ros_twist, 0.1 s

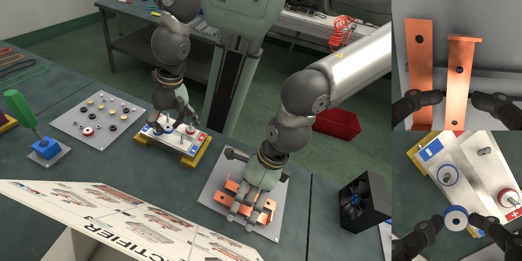R 555 -1 108, -1 0 -100, -87 50 1, 28, tips 0 -24 145, 23 83 143, 0 21 146, -23 83 143. L 584 268 36, 0 -1 -100, -100 -1 0, 30, tips 0 25 129, 23 -102 129, 0 -22 131, -23 -103 129. Base. Camera 903 200 517, -66 -23 -72, -44 89 12

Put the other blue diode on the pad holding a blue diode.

right_twist: {linear: {x: -0.047, y: 0.109, z: -0.009}, angular: {x: 0.00, y: 0.00, z: 0.00}}
right_gripper: {position: 0.013}
right_thumb: {thumb_x: 0.000, thumb_y: 0.000, thumb_z: 0.000}
right_index: {index_x: 0.000, index_y: 0.000, index_z: 0.000}
right_middle: {middle_x: 0.000, middle_y: 0.000, middle_z: 0.000}
right_ring: {ring_x: 0.000, ring_y: 0.000, ring_z: 0.000}
left_twist: {linear: {x: 0.000, y: 0.000, z: 0.000}, angular: {x: 0.00, y: 0.00, z: 0.00}}
left_gripper: {position: 0.030}
left_thumb: {thumb_x: 0.000, thumb_y: 0.000, thumb_z: 0.000}
left_index: {index_x: 0.000, index_y: 0.000, index_z: 0.000}
left_middle: {middle_x: 0.000, middle_y: 0.000, middle_z: 0.000}
left_ring: {ring_x: 0.000, ring_y: 0.000, ring_z: 0.000}
cmd_vel: {linear: {x: 0.000, y: 0.000}, angular: {z: 0.00}}
